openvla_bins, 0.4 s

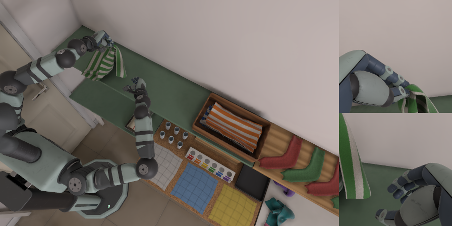R -201 -156 1016, -72 -15 68, 52 -77 37, 28, tips 13 19 104, 18 60 105, 4 60 105, -11 61 102. L -281 -336 940, 43 12 90, -3 99 -12, 0, tips 11 -33 105, 18 -40 105, 5 -43 107, -11 -38 102. Base. Camera 1431, 6 -42 -91

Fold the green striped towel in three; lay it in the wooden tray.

132 128 131 128 134 147 89 128 128 128 128 128 128 128 128 128 128 128 128 143 121 137 131 140 141 0 128 128 128 128 128 128 128 128 128 128 128 128 128 128 128
